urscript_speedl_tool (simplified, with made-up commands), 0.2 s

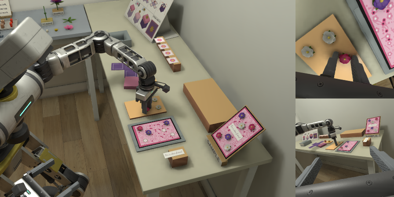R -250 749 533, 66 7 75, 75 2 -66, 110. L -2 908 997, 0 100 0, -49 0 -87, 30. Base. Camera 929, 0 65 76, 100 0 0

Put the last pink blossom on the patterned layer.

right: speedl(in_tool([0.000, 0.000, 0.000, 0.00, 0.00, 0.00]), a=5)
right: rq_move(0)
left: speedl(in_tool([0.000, 0.000, 0.000, 0.00, 0.00, 0.00]), a=5)
left: rq_move(192)
set_base([0.000, 0.000, 0.00])
